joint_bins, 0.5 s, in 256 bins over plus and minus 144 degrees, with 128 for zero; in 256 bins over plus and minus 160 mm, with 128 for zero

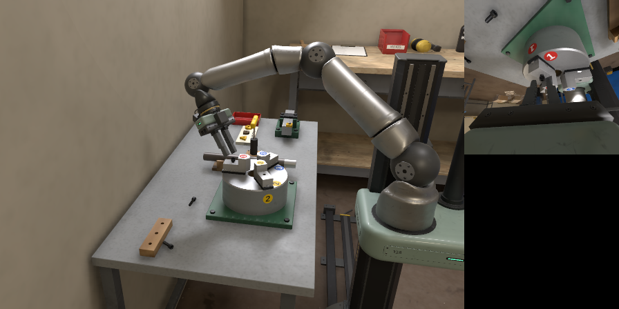R joints 126 50 41 70 -9 102 -142, -33 -502 166, 35 52 -78, -82 57 1, 19. Torso joints 418. Base. Camera 1021 -273 677, -88 -18 -44, -20 98 0

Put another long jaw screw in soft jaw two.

125 124 122 133 130 106 148 58 128 128 128 128
